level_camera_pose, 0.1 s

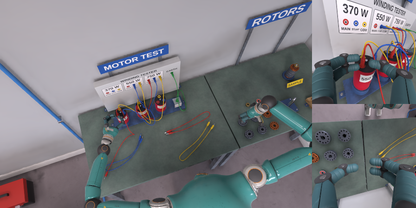R 447 1355 533, -21 98 2, -94 -20 -29, 23, tips 0 -20 129, 12 19 131, -12 19 130. L -310 1366 576, 20 18 96, 98 -10 -19, 18, tips 0 18 130, 12 -17 131, -12 -17 131. Base. Camera 1548, -5 90 43, 100 5 0
R612839383479598502406480471023t500500500i500500500m500500500 L422842394520518596598490481018t500500500i500500500m500500500 B500500500

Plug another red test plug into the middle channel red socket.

Rt500499500 L421837388520521596598491482022t500501500i500499500m500497500
